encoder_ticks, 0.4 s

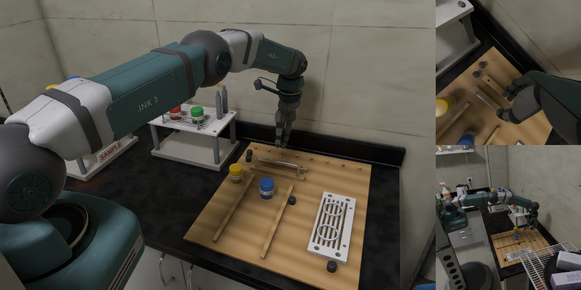R joints 25 77 36 66 -14, 649 -268 102, -58 11 -81, 79 -16 -59, 27, tips 16 26 124, 24 68 125, 7 68 125. Torso joints 712. Base. Camera -147 -313 601, 81 24 -53, 25 -97 -6
2333,2923,2460,2800,1888,27,16,26,124,24,68,125,7,68,125,712,0,0,2048

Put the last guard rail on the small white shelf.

2338,2923,2503,2765,1883,27,15,26,124,24,68,126,7,68,125,712,0,0,2048
